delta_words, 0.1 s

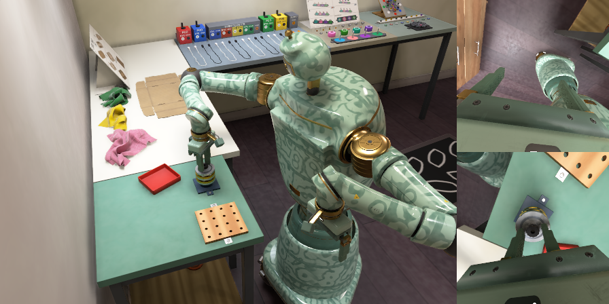R -119 828 1061, 0 100 0, -47 0 -88, 35. L 232 789 662, 7 100 4, -50 0 87, 110. Base. Camera 924, -2 59 81, 100 4 0

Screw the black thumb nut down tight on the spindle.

R right 1 up 1 ccw 28 L right 0
